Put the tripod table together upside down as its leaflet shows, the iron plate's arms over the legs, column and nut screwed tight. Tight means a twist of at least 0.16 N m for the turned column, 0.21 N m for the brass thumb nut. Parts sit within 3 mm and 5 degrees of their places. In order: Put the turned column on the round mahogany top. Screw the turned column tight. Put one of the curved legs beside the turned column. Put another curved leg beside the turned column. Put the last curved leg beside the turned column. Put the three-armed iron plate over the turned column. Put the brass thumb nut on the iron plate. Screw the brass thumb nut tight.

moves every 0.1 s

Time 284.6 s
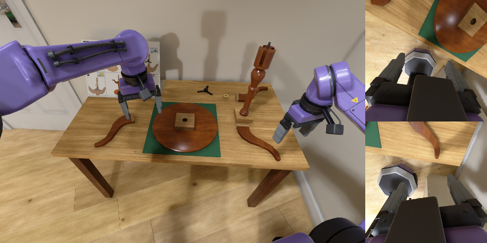C547 R587616337500600500596500527094e626587267 L466605353500600500596500527094e435533277 E484548

R500500500500500500491 L500500500500500500486
R499499500500496500500 L495503498500503500500
R497499500500489500500 L488507494500508500500
R489497499500477500500 L475514488500514500500
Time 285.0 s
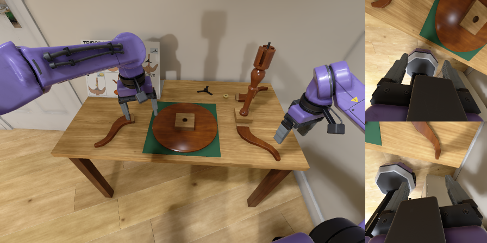C547 R587616337500600500594500535085e626587267 L464607352500600500598500521080e434533277 E484548

R479494499501462501500 L461522482500519500500
R469491498502449501500 L450529477500522500500
R463489498503441502500 L443534474500524500500e449500485
R459488498504437502500 L441535472500525500500
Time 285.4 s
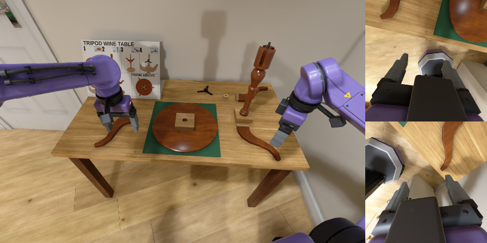C547 R576613336498600502553500585085e626582271 L446617344500600500600500493080e419531272 E484548

R458487498505436502500 L440536471500525500500
R459487498505436501500 L440536472499525500500
R461487498506436501500 L440536472499525500500e452516480
R463487498506435500500 L440536472499525501500e453520478
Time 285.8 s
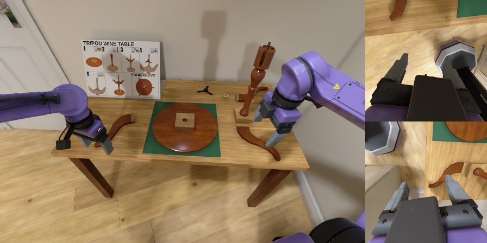C547 R561608336494600505474494596085e624574277 L423631334501600500592499461080e401535265 E484548

R464487498507435500500 L440536472500524501500
R466487498507436499500 L441535472500524500500
R468488497507436498500 L442534473500523500500
R470488497507436497500 L450530476500521500500
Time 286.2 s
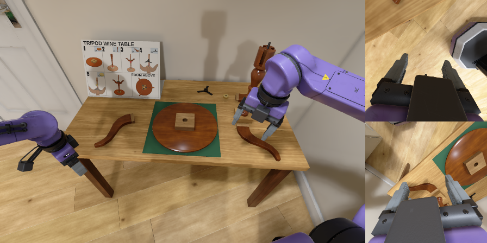C547 R548604335492599507412489545085e621565282 L402644324501600500576500435080e385543256 E484548

R472488497507435497500 L461524481500517501500e477520481
R474488498507435497500 L474516487500512501500
R476489498506435496500 L484509492500507501500
R477489497506436495500 L492504496
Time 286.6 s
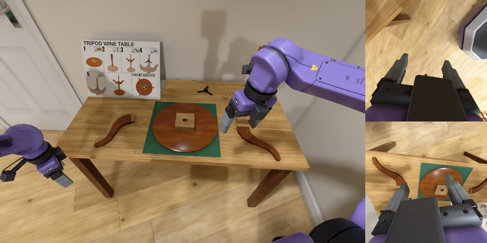C547 R539600334491599508407494464085e617556287 L393649319500600500566500425080e378549250 E484548

R478489497506436495500
R479489497505436495500 L499500500
R481489496504435494500 L500500500500500500500
R481489496503435494500
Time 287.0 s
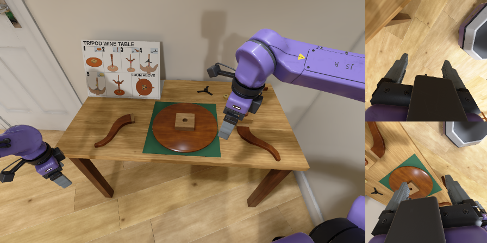C547 R532596333492599507453502412085e611548291 L392650319500600500566500425080e378549250 E484548

R482489496502435494500 L500500500
R483490496501436494500e482485510
R484490496501436494500
R484490495500436495500
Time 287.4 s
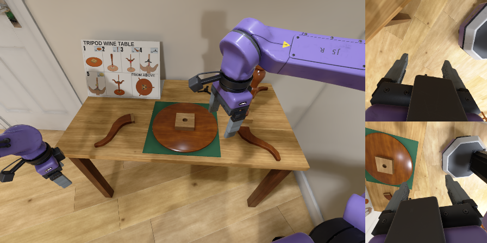C547 R525591331496600503543505410085e604542294 L392649319500600500566500425080e378549250 E484548

R485490495499436496500
R486492496499442497500
R489493497499450497500
R492495498499462498500
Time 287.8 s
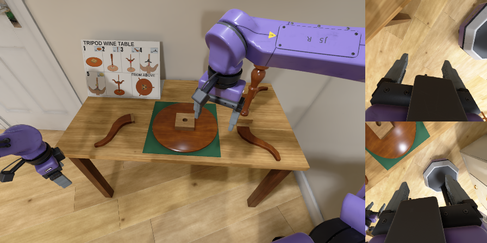C547 R520589330499600501589501454085e598537297 L392649319500600500566500425080e378549250 E484548

R494496498499473499500
R496498499500485500500
R499499499500493500500
R500500500
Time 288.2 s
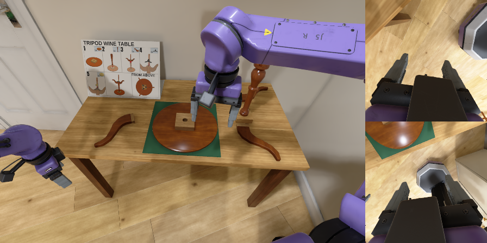C547 R519588329500600500597500478085e596536297 L392649319500600500566500425080e378549250 E484548

hold
R500500500
hold
B504500496
B515500485
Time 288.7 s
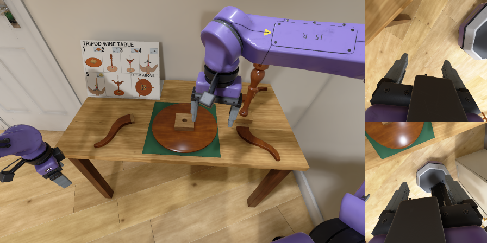C547 R519588330500600500598500478085e596536298 L392649320500600500566500425080e378549249 E484548

B529499471
L500502504 B542498457
R501502504 L501502504 B552498448
R502501502 B559497443
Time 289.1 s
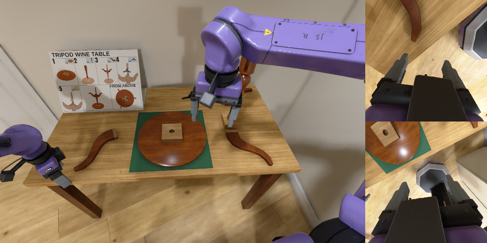C547 R519588329500600500598500478085e596536297 L392649320500600500566500425080e378549250 E484548

L501500501 B561497441
B558497442
B551497449
B542498458
